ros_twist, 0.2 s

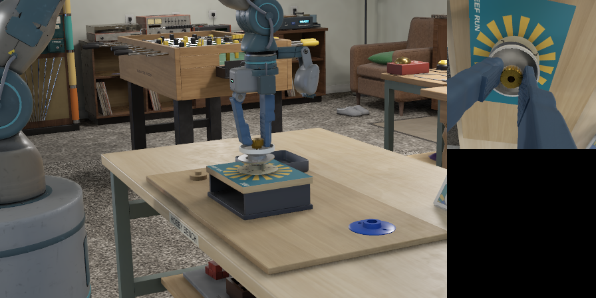R 543 -13 143, 0 -1 -100, 99 -11 0, 25. Camera -70 -1352 460, 36 91 -22, 93 -37 -4

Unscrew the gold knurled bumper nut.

twist: {linear: {x: -0.007, y: 0.025, z: 0.001}, angular: {x: -0.02, y: 0.00, z: 2.23}}
gripper: {position: 0.000}
